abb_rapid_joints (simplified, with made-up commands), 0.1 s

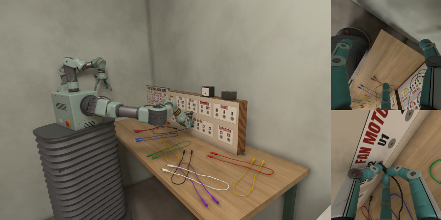R joints 68 76 -70 108 73 -77 -101, 550 -497 904, 61 -21 -77, -72 25 -64, 9, tips 0 -17 147, 8 6 142, -8 6 143. L joints 145 49 -124 95 -101 121 38, 442 335 1151, 5 5 -100, 74 67 7, 142, tips 0 82 147, 71 -41 147, -71 -41 147. Torso joints 300. Base. Camera -489 -1163 1330, 74 63 -24, 63 -77 -6
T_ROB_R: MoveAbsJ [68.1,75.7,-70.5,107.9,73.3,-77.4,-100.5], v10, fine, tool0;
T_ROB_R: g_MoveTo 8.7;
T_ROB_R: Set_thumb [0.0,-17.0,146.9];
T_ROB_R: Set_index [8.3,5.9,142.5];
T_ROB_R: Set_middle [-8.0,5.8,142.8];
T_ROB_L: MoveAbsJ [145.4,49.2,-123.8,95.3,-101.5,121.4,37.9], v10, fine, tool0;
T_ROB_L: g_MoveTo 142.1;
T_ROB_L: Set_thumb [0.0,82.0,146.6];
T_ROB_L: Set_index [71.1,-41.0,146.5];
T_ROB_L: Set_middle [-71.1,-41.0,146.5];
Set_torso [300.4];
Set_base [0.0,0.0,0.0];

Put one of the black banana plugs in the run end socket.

T_ROB_R: MoveAbsJ [68.3,74.8,-70.3,106.3,72.9,-77.1,-101.3], v80, fine, tool0;
T_ROB_R: g_MoveTo 0.0;
T_ROB_R: Set_thumb [0.0,-17.5,146.5];
T_ROB_R: Set_index [-0.7,-1.1,136.5];
T_ROB_R: Set_middle [2.0,-2.2,135.8];
T_ROB_L: MoveAbsJ [145.2,49.3,-123.9,95.0,-101.5,121.3,37.7], v20, fine, tool0;
